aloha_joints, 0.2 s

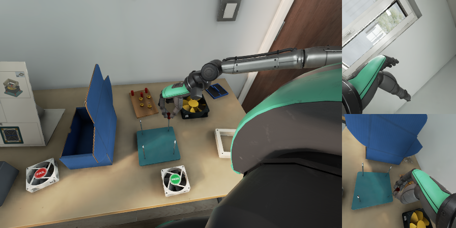R joints 22 95 -44 118 100 -28 -13, 395 -309 116, -5 14 -99, 86 51 3, 5, tips 16 35 124, 24 55 126, 7 56 125, -10 42 56, -22 42 51. L joints 71 16 20 127 -6 -87 68, 406 436 743, 99 -7 15, -3 -96 -27, 96, tips 15 12 123, 21 -106 124, 4 -106 125, -13 -107 122, -28 -104 102. Torso joints 313. Base. Head -39 46. Camera 88 -51 567, 50 -44 -75, -63 -78 4
[1.239, 0.288, 0.343, 2.224, -0.110, -1.525, 1.187, 1.00, 0.015, 0.012, 0.123, 0.021, -0.106, 0.124, 0.004, -0.106, 0.125, -0.013, -0.107, 0.122, -0.028, -0.104, 0.102, 0.380, 1.652, -0.771, 2.063, 1.743, -0.488, -0.234, 0.05, 0.016, 0.035, 0.124, 0.024, 0.055, 0.126, 0.007, 0.056, 0.125, -0.010, 0.042, 0.056, -0.022, 0.042, 0.051, 0.313, 0.000, 0.000, 0.000, -0.678, 0.799]

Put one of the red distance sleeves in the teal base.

[1.239, 0.287, 0.343, 2.223, -0.110, -1.524, 1.187, 1.00, 0.015, 0.012, 0.123, 0.021, -0.106, 0.124, 0.004, -0.106, 0.125, -0.013, -0.107, 0.122, -0.028, -0.104, 0.102, 0.347, 1.587, -0.797, 2.014, 1.691, -0.455, -0.251, 0.00, 0.017, 0.044, 0.121, 0.023, 0.050, 0.124, 0.006, 0.053, 0.124, -0.010, 0.042, 0.057, -0.021, 0.041, 0.052, 0.313, 0.000, 0.000, 0.000, -0.677, 0.798]
